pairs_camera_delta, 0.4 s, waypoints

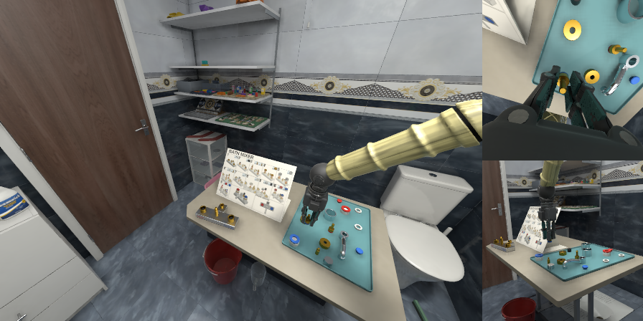R 292 249 697, 0 85 52, 90 23 -37, 21. Base. Camera 703, 0 -86 -51

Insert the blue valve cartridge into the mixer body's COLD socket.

position x=-164 y=-36 z=+22 rotation rx=-0.7 ry=-2.2 rz=-1.2 grip=-10 | base forward=+0 left=+0 turn_left=+0.0
